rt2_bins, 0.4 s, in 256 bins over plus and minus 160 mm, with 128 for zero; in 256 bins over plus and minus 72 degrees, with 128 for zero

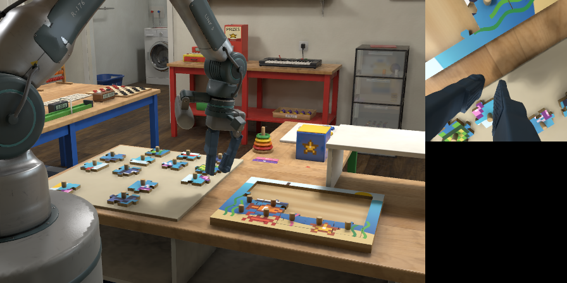R 563 -78 66, -11 8 -99, -77 63 14, 19. Base. Camera -434 -660 461, 83 49 -27, 50 -86 0

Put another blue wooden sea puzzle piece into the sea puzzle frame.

0 146 214 128 128 128 190 201 128 128 128
